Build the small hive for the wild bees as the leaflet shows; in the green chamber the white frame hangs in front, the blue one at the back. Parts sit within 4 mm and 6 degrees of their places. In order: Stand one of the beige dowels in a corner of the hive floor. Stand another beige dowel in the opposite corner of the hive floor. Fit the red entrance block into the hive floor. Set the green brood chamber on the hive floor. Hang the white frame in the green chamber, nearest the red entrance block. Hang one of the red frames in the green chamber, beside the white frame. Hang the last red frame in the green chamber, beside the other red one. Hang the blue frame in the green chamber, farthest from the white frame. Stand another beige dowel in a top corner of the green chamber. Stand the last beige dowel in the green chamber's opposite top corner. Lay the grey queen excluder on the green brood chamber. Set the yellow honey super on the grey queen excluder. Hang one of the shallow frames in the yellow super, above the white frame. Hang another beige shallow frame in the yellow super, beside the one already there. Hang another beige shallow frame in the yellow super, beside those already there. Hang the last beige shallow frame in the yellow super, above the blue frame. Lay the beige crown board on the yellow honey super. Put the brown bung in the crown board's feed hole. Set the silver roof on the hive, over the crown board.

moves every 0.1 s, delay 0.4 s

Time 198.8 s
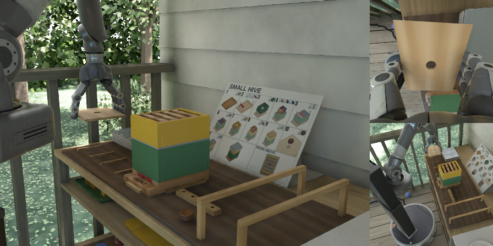C513 R422565586500600501588500548141t500416677i530581679m500581679r470581679e430444504

R528489470499519500500e503486477
R528489470499518500500
R529489470499518500500
R528489471500518500500
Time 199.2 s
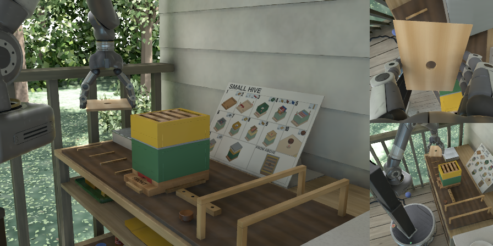C513 R435555573500600501598500521141t500417677i530581679m500581679r470581679e430433491

R527489471500518500500
R529489470499518500500
R529489471499518500500
R528489471499518500500
